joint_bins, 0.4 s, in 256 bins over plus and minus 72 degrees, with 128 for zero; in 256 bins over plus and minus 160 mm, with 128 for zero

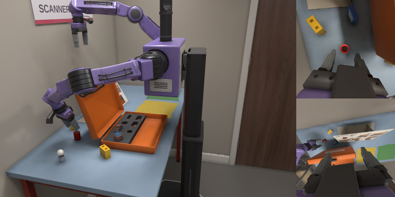R joints 142 -8 21 48 31 -115 59, 581 -83 1296, 0 0 -100, 0 -100 0, 94. L joints 88 46 66 82 -43 -73 -66, 526 212 896, -14 -35 -93, -93 36 1, 60. Torso joints 831. Base. Camera -137 1129 1453, 23 -90 -36, -97 -24 -2

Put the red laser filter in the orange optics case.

128 128 128 128 128 128 128 255 128 127 128 127 128 128 128 163 128 128 128 128
